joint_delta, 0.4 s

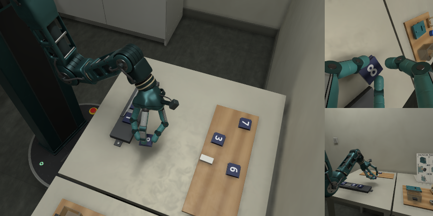R joints -10 6 124 -9 -89 120, 484 -46 833, 30 -63 -72, -66 -68 32, 33, tips 0 -27 152, 18 10 151, -23 13 153. Torso joints 586. Camera 773 -390 1606, -32 49 -81, 83 55 0

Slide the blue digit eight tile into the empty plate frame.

R414388593386480633485t500504499i500500500m505496498
